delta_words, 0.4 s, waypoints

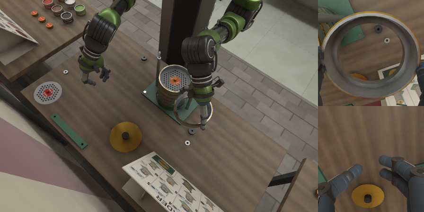R -214 695 475, 0 100 1, 77 -1 63, 25, tips 0 -22 145, 12 20 147, -12 21 147. L 159 634 325, 0 100 -1, 36 -1 -93, 126, tips 0 78 143, 12 -75 146, -12 -76 146. Base. Camera 851, 5 89 46, 100 -6 0

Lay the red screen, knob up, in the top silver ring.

R left 140 down 50 away 12 cw 14 tipleft 1 open 1t500500500i500501500m500500500 L left 74 up 22 away 85 cw 8 close 4t500480507i500516505m500516505 B500500500
